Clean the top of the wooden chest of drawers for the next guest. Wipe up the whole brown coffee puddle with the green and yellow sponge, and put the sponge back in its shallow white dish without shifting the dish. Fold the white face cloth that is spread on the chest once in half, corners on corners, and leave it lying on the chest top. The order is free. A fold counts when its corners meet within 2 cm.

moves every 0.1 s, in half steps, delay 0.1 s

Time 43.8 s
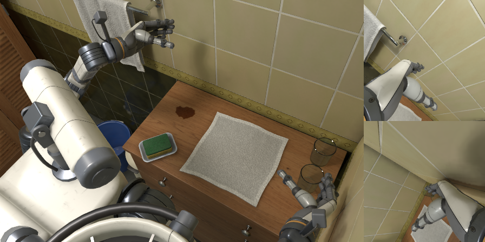C554 R553678334491522597594535501096t515488623i521606624m504606625r487607622l472604602e499717280 L477645432599517500503483401096t515512623i521394624m504394625r487393622l472396602e393687428

hold
Lm500502500
Li498500500m500519499r500511501l500502501
Li496500500m500544485r500542494l502524507
Li495500500m502554462r502563467l506554496
Lm502539457r503549448l507560468
Li498500500m502516470l505537455
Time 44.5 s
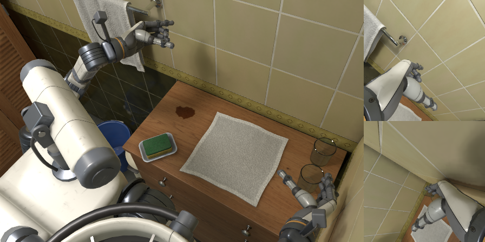C554 R553678334491522597594535501096t515488623i521606624m504606625r487607622l472604602e499717280 L477645432599517500503483401073t515512623i516396624m506453590r489458589l477452596e393687428

Ll501510466
Lm500501494
Lm500500496r500500498l500498495
Rm500498500 Lr500499496l501499497
Ri498500500m500481499r500489501l500498501
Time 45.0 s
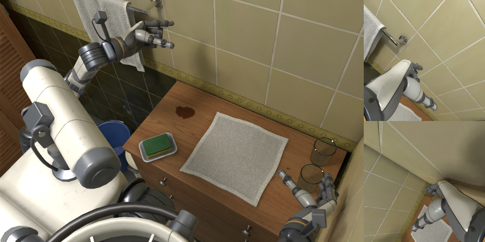C554 R553678334491522597594535501096t515488623i521606624m504606625r487607622l472604602e499717280 L477645432599517500503483401072t515512623i515394624m506456575r490460569l479461561e393687428

Ri496500500m500456485r500458494l502476507 Lr500500498l500500499
Ri495500500m502446462r502437467l506446496 Lr500500499
Rm502461457r503451448l507440468
Ri498500500m502484470l505463455
Rl501490466
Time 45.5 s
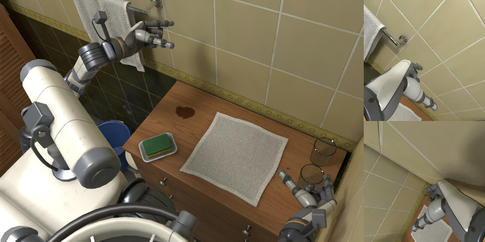C554 R552678334491522597594535501071t515488623i516604624m506544581r490540574l479538576e499717280 L477645432599517500503483401072t515512623i515394624m506456575r490460566l479461560e393687428

Rm500499494
Rm500500496r500500498l500502495
R500502500m500500497r500501496l501501497 L500502500
Rr500501496e491496502 Le495498497
Rr500500498l500500499e484492505 Le489496496
